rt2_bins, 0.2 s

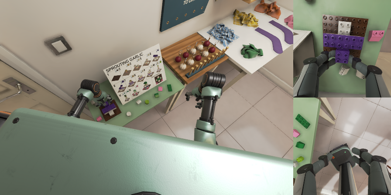R 441 -215 914, 0 0 -100, -41 -91 0, 47, tips 0 -33 145, 12 32 146, -12 31 146. L 374 363 798, 1 -2 -100, -71 70 -2, 26, tips 0 21 145, 12 -21 146, -12 -22 146. Base. Camera 113 12 1561, 43 8 -90, 19 -98 0

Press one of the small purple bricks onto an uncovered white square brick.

0 128 128 128 128 128 128 158 128 128 128 128 128 128 128 128 128 127 127 124 128 128 128 234 128 128 128 128 128 128 128 128 128 128 128 128
